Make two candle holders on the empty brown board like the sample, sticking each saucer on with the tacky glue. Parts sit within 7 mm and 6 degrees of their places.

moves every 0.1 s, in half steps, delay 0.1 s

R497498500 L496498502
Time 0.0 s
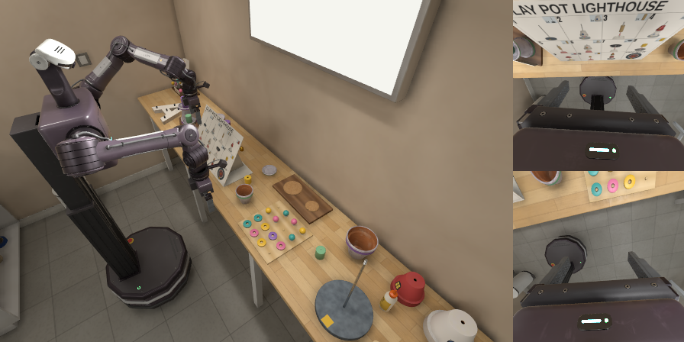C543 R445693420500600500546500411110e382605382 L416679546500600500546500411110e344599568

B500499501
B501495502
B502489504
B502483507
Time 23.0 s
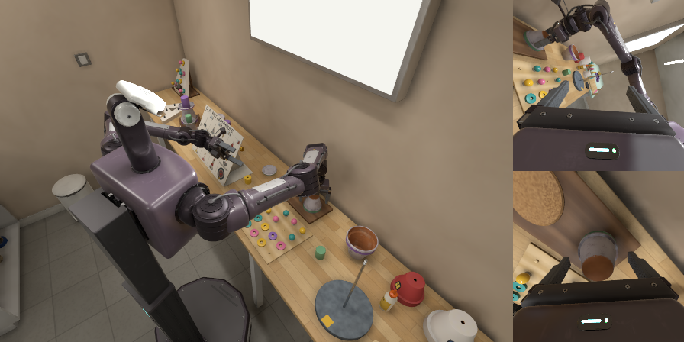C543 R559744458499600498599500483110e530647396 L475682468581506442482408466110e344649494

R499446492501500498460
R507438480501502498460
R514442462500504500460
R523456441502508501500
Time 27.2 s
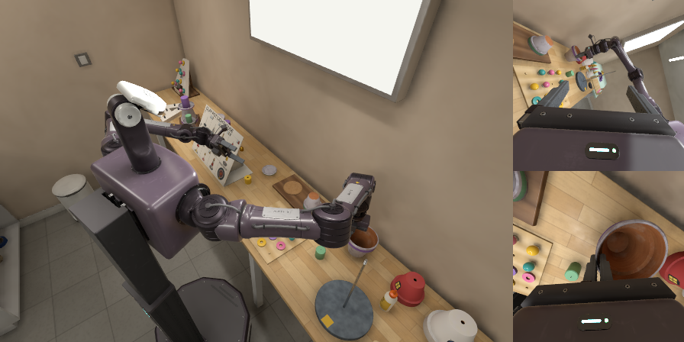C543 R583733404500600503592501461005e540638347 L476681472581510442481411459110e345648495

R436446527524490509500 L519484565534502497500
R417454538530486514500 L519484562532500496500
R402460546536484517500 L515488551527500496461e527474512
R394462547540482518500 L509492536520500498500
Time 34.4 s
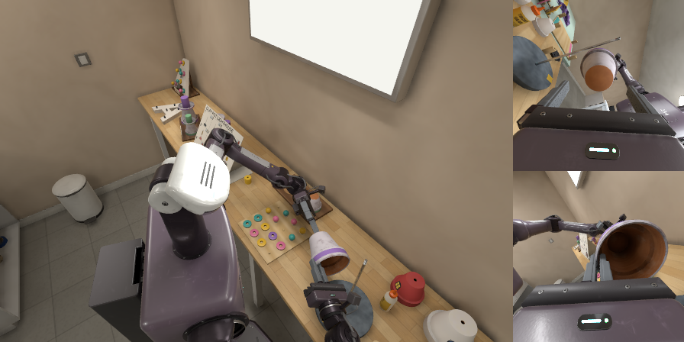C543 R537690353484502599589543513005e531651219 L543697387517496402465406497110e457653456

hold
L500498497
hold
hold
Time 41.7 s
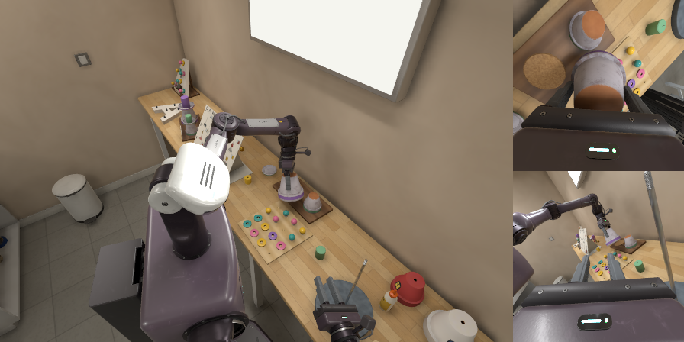C543 R541690339484503599590542513033e520648210 L531723466506593463477465409092e464635456

L499494494
hold
L498496496
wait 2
L499498504503500500500
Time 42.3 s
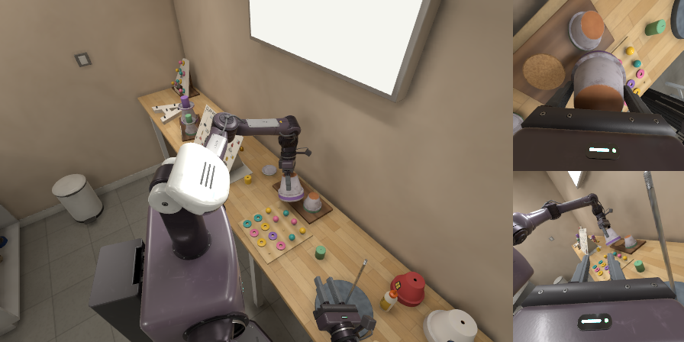C543 R541690339484503599590542513033e520648210 L531723465506593463477465409092e464636456

L503502515507500501500e519490495
L507510529513500503500
L514514543520500504500
L515520554526500506500
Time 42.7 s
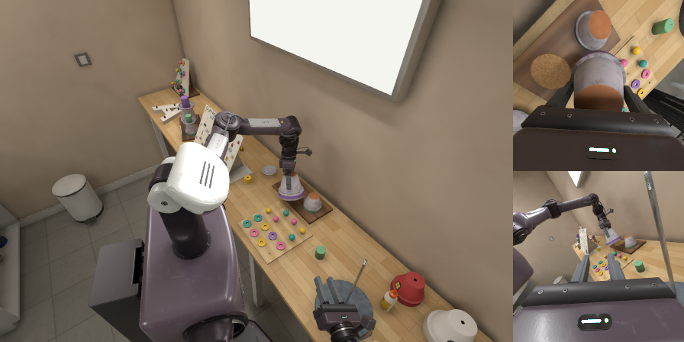C543 R541690339484503599590542513033e520647210 L532725469505595468477470408092e467634455

L516522562529502506500
L516524562529502506500
L514524558527500505500
L511522546522500502500e535524490
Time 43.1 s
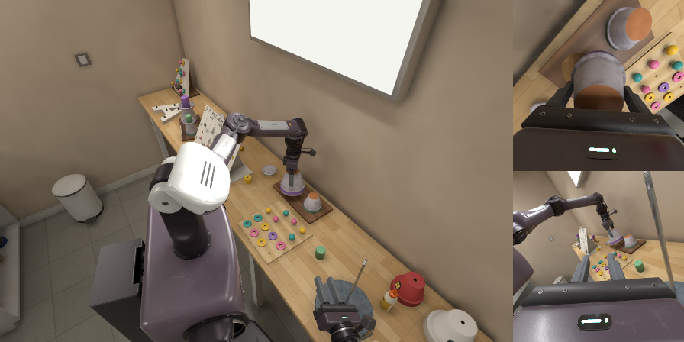C543 R541690339484503599590542513033e520647210 L535730481501599485477486404092e477635453

L507522532516500503500e530530492
L500524516
L499524504503500500500
L500520497
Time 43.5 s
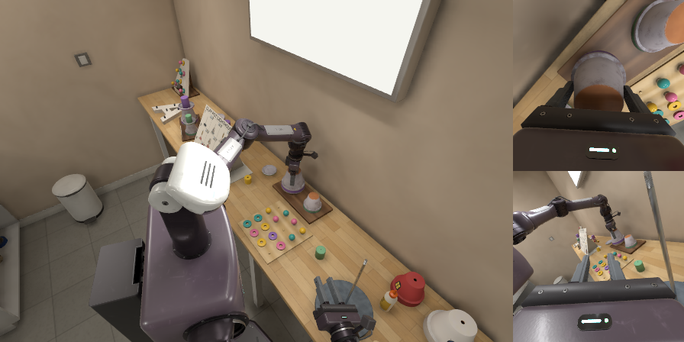C543 R541690339484503599590542513033e520648210 L538737491497600500477499403092e482640451

L498516496
L498510496
L497504497
L497502497
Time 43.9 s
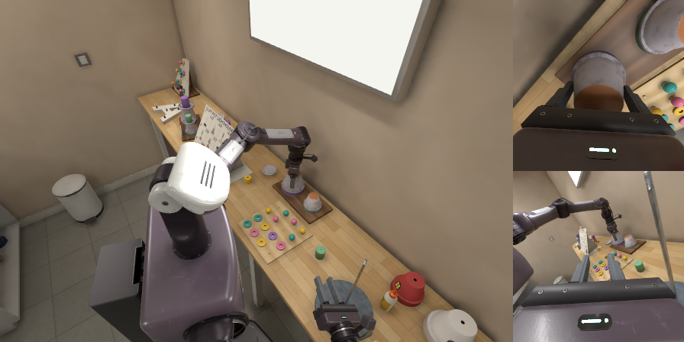C543 R541690339484503599590542513033e520647210 L538741491498600500477500403093e483642450

hold
hold
L498498499
hold
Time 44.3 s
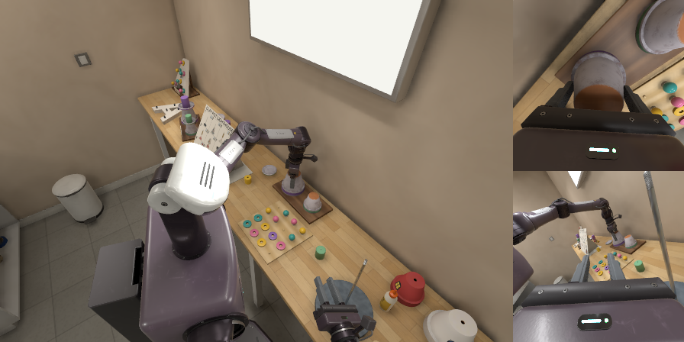C543 R541690339484503599590542513033e520647210 L538741491498600500477499403092e483642450

hold
hold
L498498499500500500518
hold
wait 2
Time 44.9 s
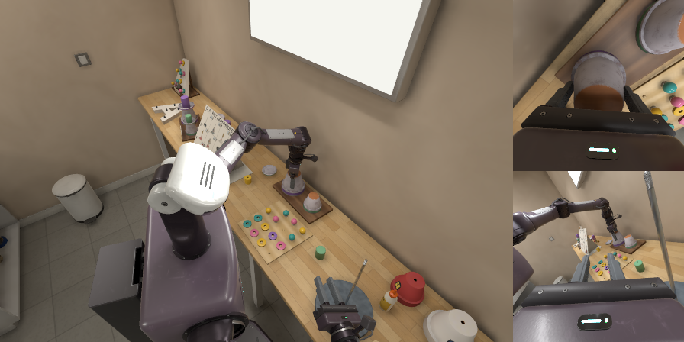C543 R541690339484503599590542513033e520647210 L538741491498600500477499403092e484643450

hold
hold
hold
hold
hold
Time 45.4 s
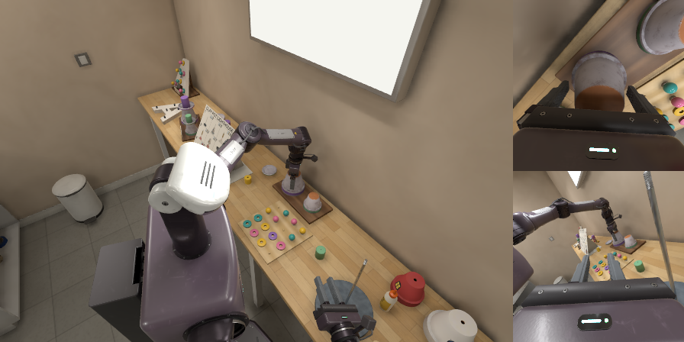C543 R541690339484503599590542513033e520647210 L538741491498600500477499403110e484643450

hold
L497498497
hold
L497498497
hold
L497498497
hold
L495492496
L495482496
L498464496
L498444496
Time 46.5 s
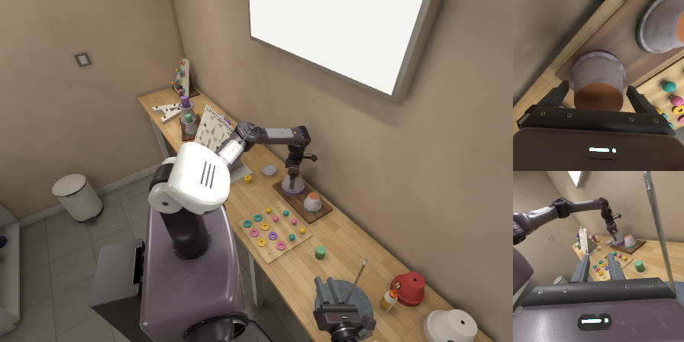C543 R541690339484503599590542513033e520647210 L538741491498600500477499403110e483642450

L502432488501502498500
L506430477498502496460
L516442459495506493460
L528460438491508490460
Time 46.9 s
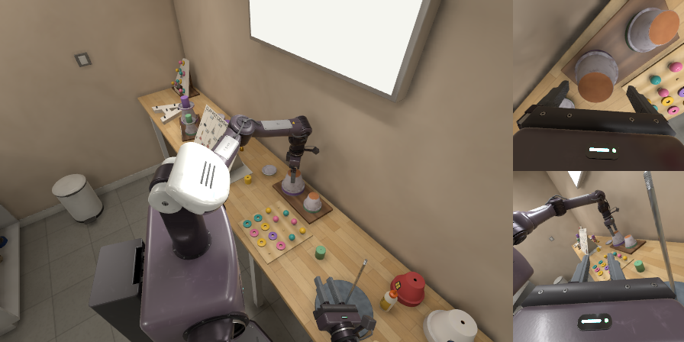C543 R541690339484503599590542513033e520647210 L539727489499600500476499403110e478636452

L538478420489510485500
L544488406487514481460e479496506
L546494398485516480500
L546500398485514480500
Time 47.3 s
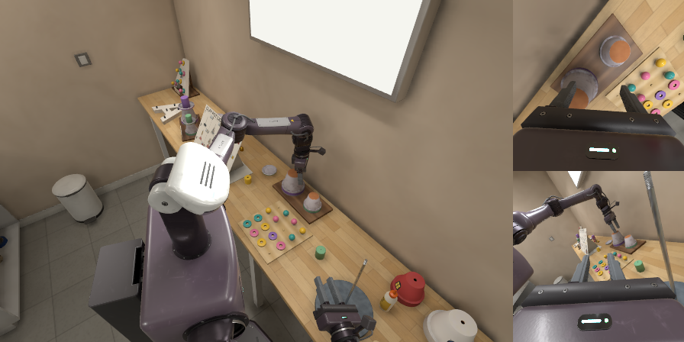C543 R541690339484503599590542513033e520647210 L547721472510599491468495405076e472634454

L545506399485514480500
L545510399487514479500
L543512398487514479500
L543512398485514480500e513508497
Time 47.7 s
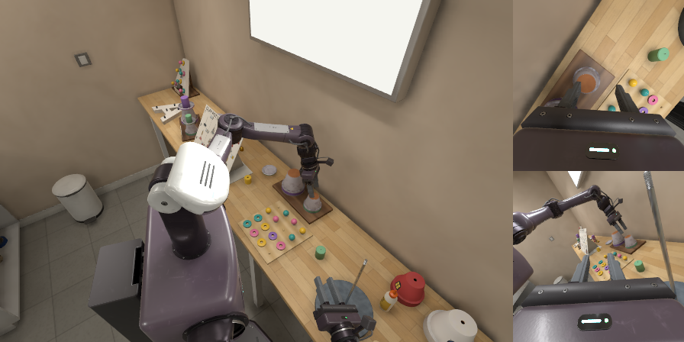C543 R541690339484503599590542513033e520647210 L558722450523595480457491410065e470637455

L543510398485516480500
L542510400485516480500
L542512400485514480500
L543512398487514479500
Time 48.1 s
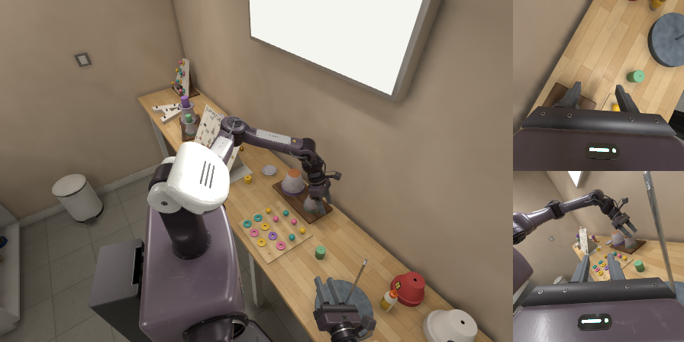C543 R541690339484503599590542513033e520647210 L567725431532589468446490416065e472639454

L542512400487514479500
L541510401487514479500e537522487
L542510400487514479500e541522482
L542510400485514480500e549528478
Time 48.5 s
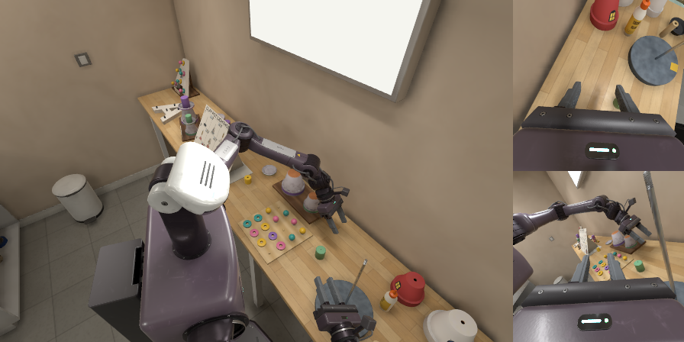C543 R541690339484503599590542513033e520647210 L578728405542578454435491425065e479644452

L539512400485514480500e550532474
L538512401487514479500
L538512401487514479500
R497500500 L536514400487514481500
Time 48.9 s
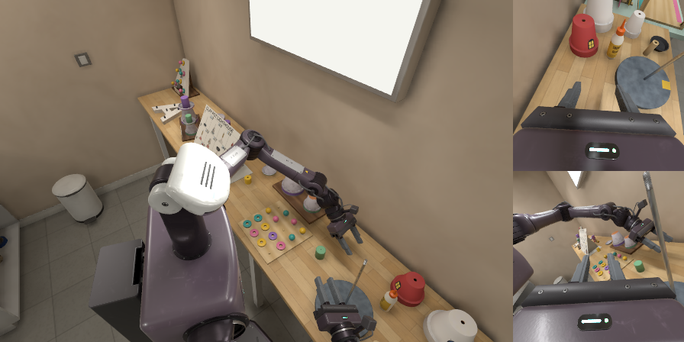C543 R541690339484503599590542513033e520647210 L587730383547565441426494433065e489651447

L535514404487514481500
L536518410488512483500e551542448
L531522425493508486500e545536449
L527522439496504492500e538532451
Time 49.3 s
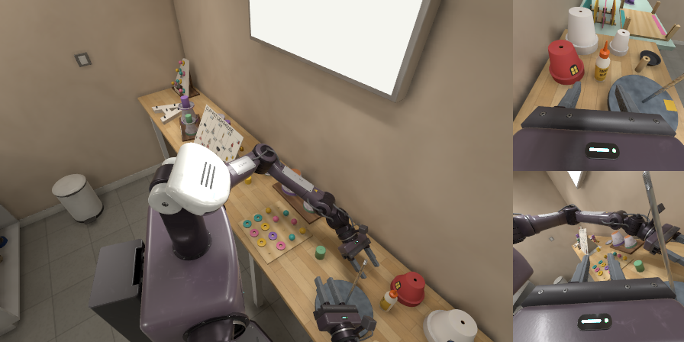C543 R541690339484503599590542513033e520647210 L596734362548552430418498442065e499660437

L519518461e526524462
L509512479498500499500e518514476
L504506493
hold
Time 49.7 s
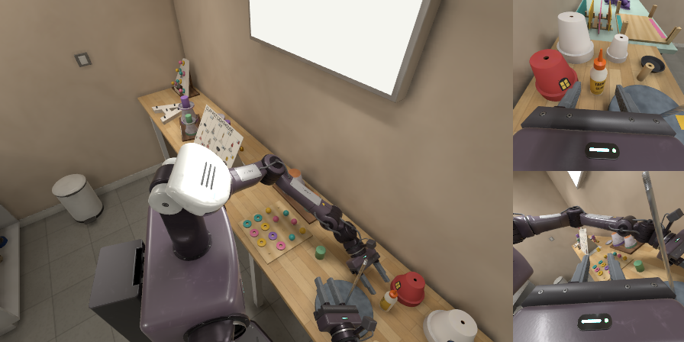C543 R541690339484503599590542513033e520647210 L601739352549549428417500444065e505665430

hold
hold
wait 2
L496500505
L498500506
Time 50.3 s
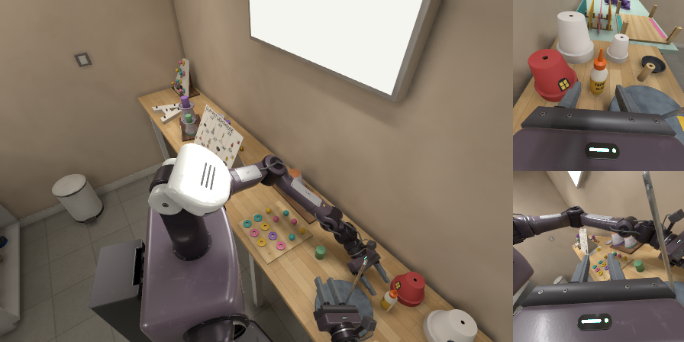C543 R541690339484503599590542513033e520648210 L601739351549549428417500444065e506666429

hold
hold
hold
L500500497
L502502491
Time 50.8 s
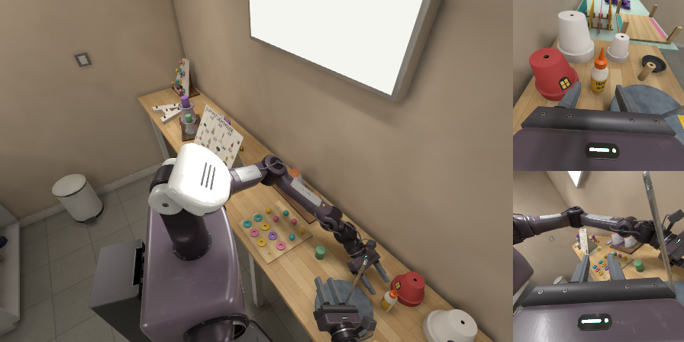C543 R541690339484503599590542513033e520648210 L601739352549549428417500444065e505666429

L510506482
L515510476
L517516470
L518520468
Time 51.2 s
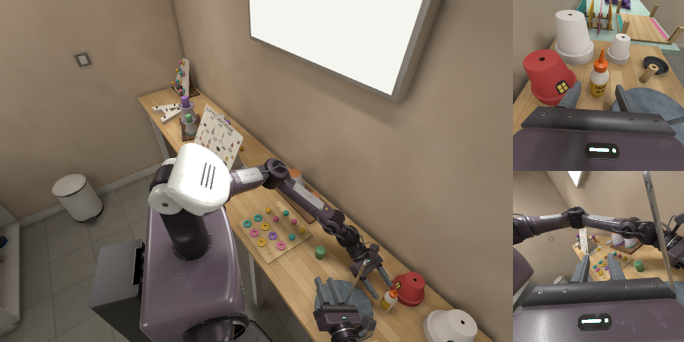C543 R541690339484503599590542513033e520648210 L603741348549549428417500444065e508667426

L517520470
L515518476
L511514481
L508512484498500499467
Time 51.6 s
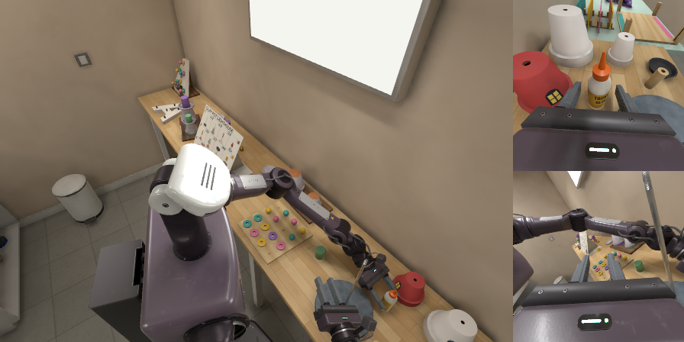C543 R541690339484503599590542513033e520648210 L608746342549549428417500444065e512671417

L505508488
L501504496
hold
L497498500
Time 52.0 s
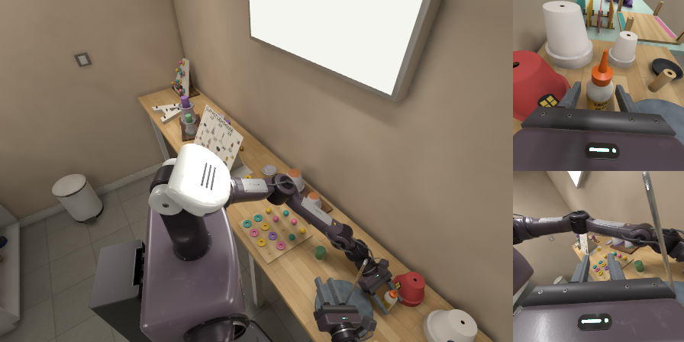C543 R541690339484503599590542513033e520648210 L610748339549548427417500444065e513674413

hold
hold
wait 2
L497490503
L497480503501500498500
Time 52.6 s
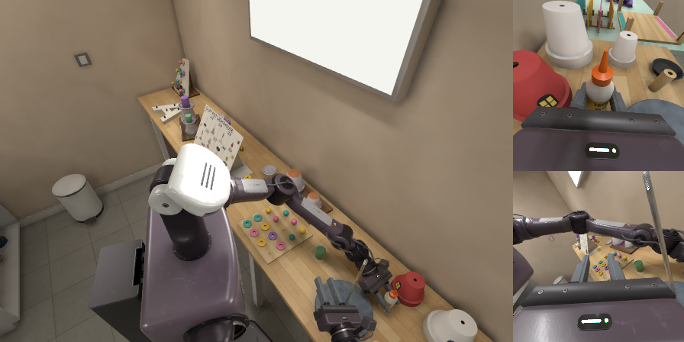C543 R541690339484503599590542513033e520648210 L610748339549548427417500444037e513674413

L495466509505500494500
L489458519507502488500
L478458542515506476500e483466551
L470460561524508462500e474462562
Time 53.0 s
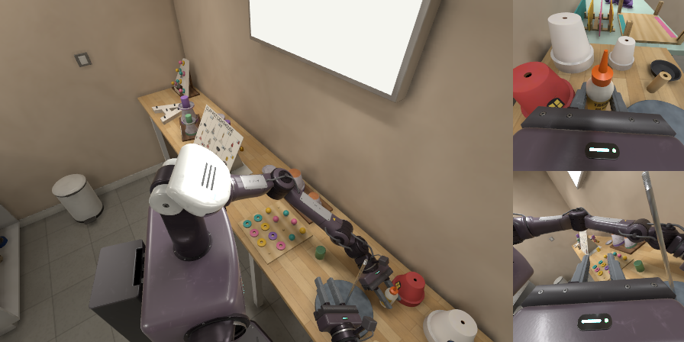C543 R541690339484503599590542513033e520648210 L609742341551549429417506444037e512670418

L463464579531510450500e457466571
L458470588534512443500e449472567
L459474593539512441500e447474560
L462472593543510442500e448472553
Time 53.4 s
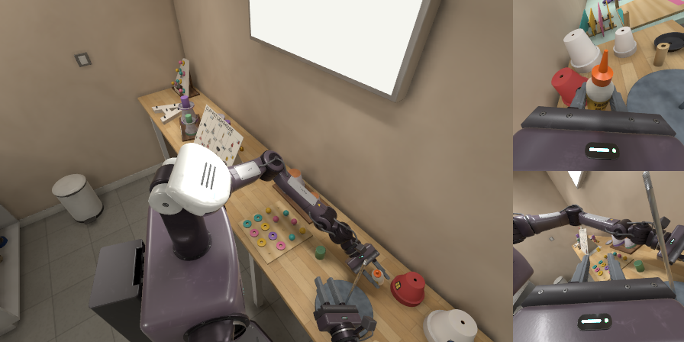C543 R541690339484503599590542513033e520647210 L601735357563544436423546456037e502662434

L463472594546506447500e448470547
L465470596548504449500
L466468594551504448500e436486540
L466466594554504451500e435492534
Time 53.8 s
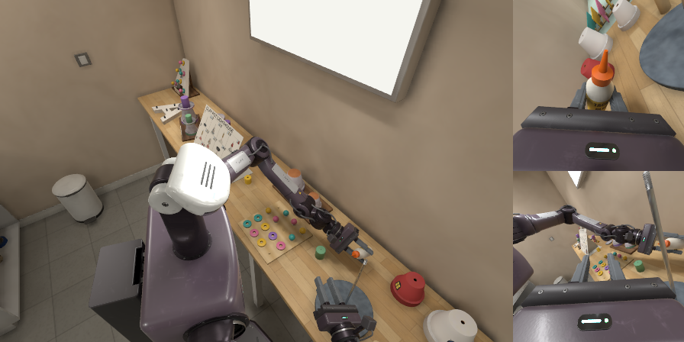C543 R541690339484503599590542513033e520647210 L593729378576536446449584484037e490655446

L468468595556502455500e430496531
L468470595559500458500
L468470595560498459500
L469470594562496460500e440496515
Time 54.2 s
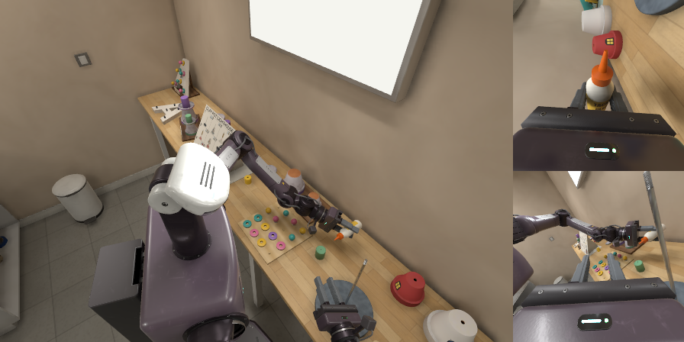C543 R541690339484503599590542513033e520648210 L586722400587528459481595524037e474653453

L472472594563496464500
L472474596564494467500
L478478599566492471500
L484484601566490474500
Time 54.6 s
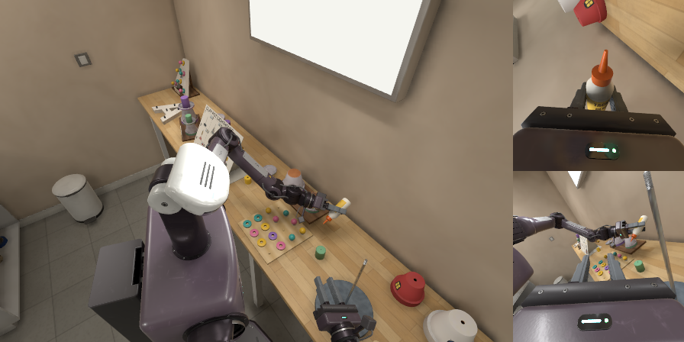C543 R541690339484503599590542513033e520648210 L580716421594519473504575566037e461651456

L487488603568490478500
L488492602566488480500
L492492595561488480500
L493492580552490484500
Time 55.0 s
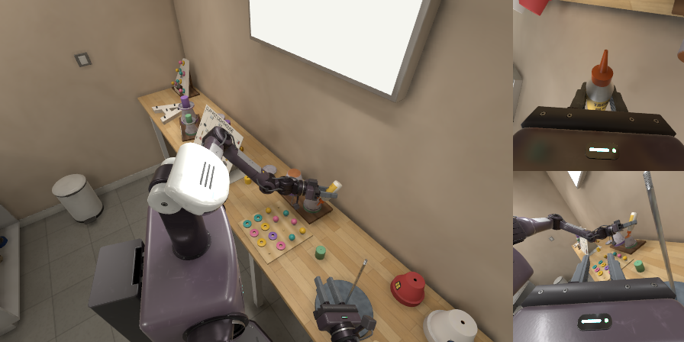C543 R541690339484503599590542513033e520648210 L577713445599512489507531595037e456651456

L494492555537492489500
L496494530522496495500
L497496510510498498500
hold
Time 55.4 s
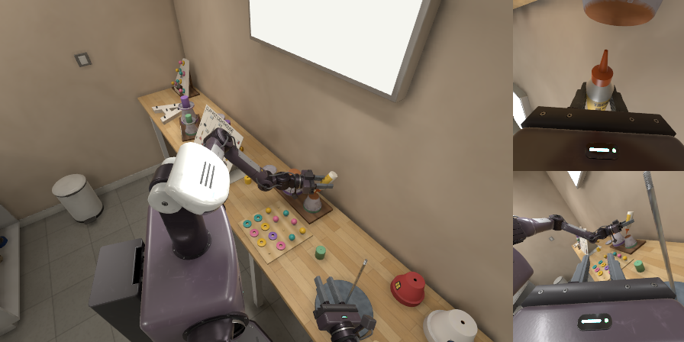C543 R541690339484503599590542513033e520648210 L576712458600505497503501600037e457652456

L498498499
hold
L500498497
L504502495
L508506496
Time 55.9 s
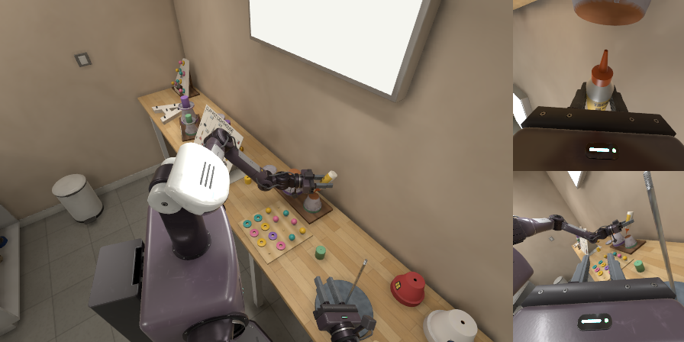C543 R541690339484503599590542513033e520648210 L576712459600505498502500600037e457653456

L513514497
L515518497
L508516499
L501510506
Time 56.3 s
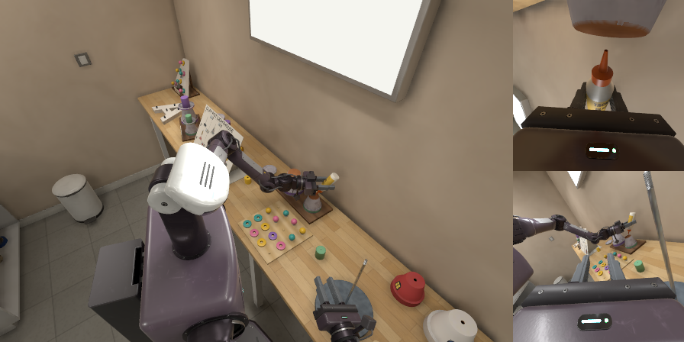C543 R541690339484503599590542513033e520648210 L579716458600505498502500600037e461655455

L491504508
L487500510
L484498507
L483498502
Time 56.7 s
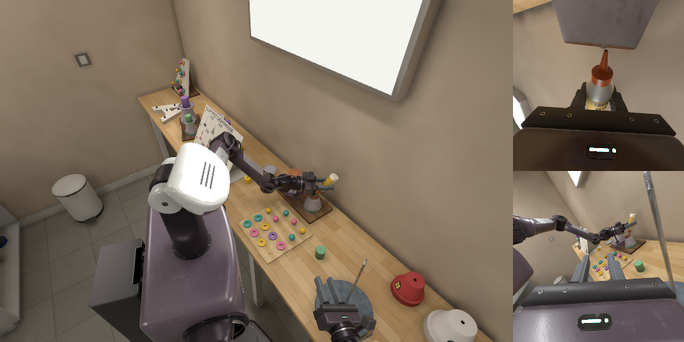C543 R541690339484503599590542513033e520648210 L578718460600505498502500600037e462656455

L482498493
L485498487
L490496484
L497496482e496506499
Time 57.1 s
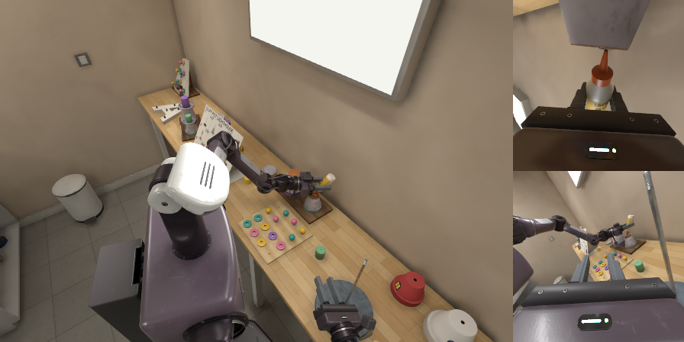C543 R541690339484503599590542513033e520648210 L575718460600505498502500600037e460655455

L504496483
L507498485
L512498489
L514496496
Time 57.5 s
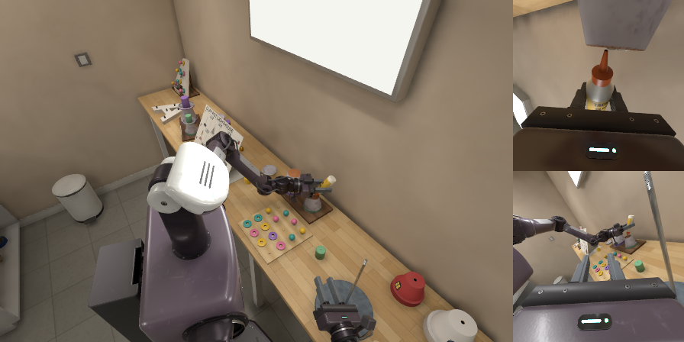C543 R541690339484503599590542513033e520647210 L575718456600505498502500600037e459656455

L512492502
L506486505
L493474512
L479462522500502500500
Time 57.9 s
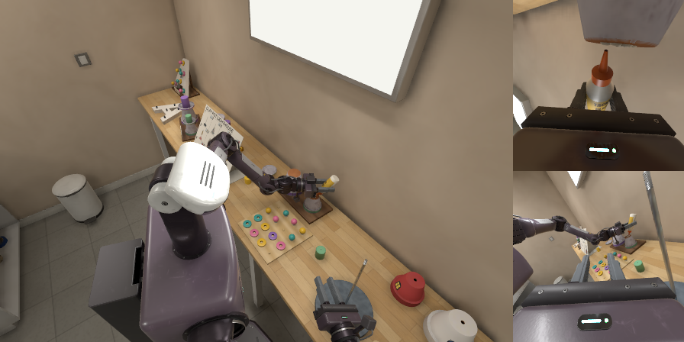C543 R541690339484503599590542513033e520647210 L578716457600505498502500600037e460656455

L465458542501506498500
L451460558500508500500
L444466571500510500500
L442472576500512500500
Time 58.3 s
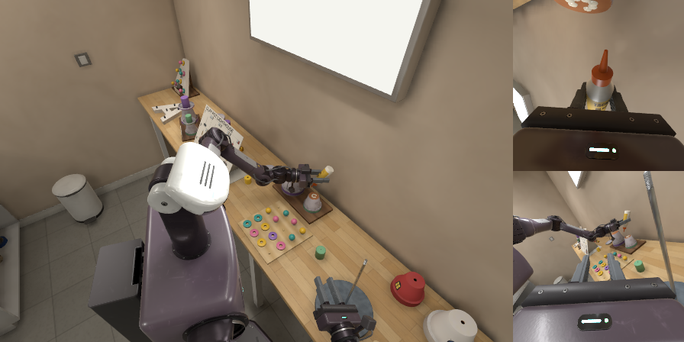C543 R541690339484503599590542513033e520647210 L571708466600505494506500600037e451651456

L443484578500512500500
L448490572501510498500
L462494552501508498500
L474496531
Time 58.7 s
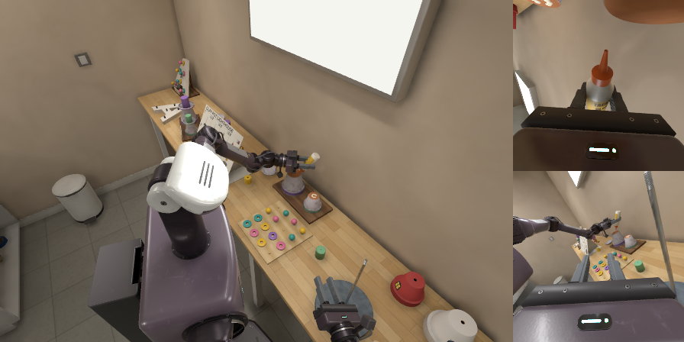C543 R541690339484503599590542513033e520647210 L559705483599505485515500599037e447650456

L487496513500502500500
hold
hold
hold
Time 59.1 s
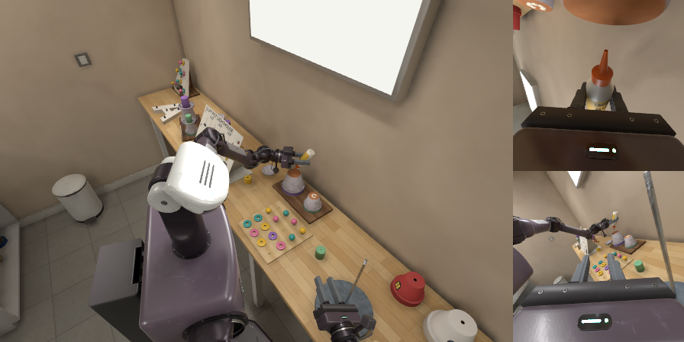C543 R541690339484503599590542513033e520647210 L556705488598505483517500599037e448651456

hold
hold
L498496496
L499496494
hold
